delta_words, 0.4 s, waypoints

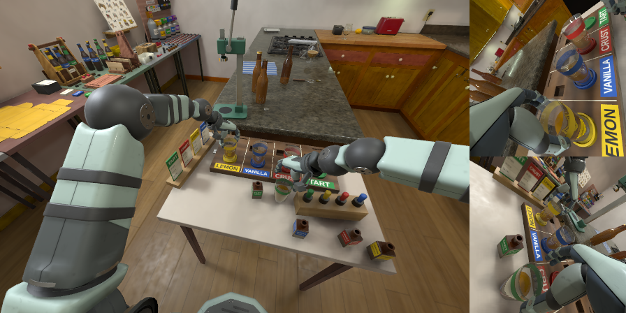R 171 462 347, -1 100 0, -46 0 89, 73, tips 12 -3 105, 20 82 106, 5 82 105, -9 34 55. L -23 458 531, 0 100 0, -79 0 -61, 53, tips 13 -7 105, 20 -72 105, 5 -72 105, -8 -36 47. Base. Camera 579, 0 71 70, 100 0 0

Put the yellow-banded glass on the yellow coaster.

R right 0t500501500i500500500m500500500r500500500 L down 6 open 3t500502500i500498500m500498500r500500500 B500500500
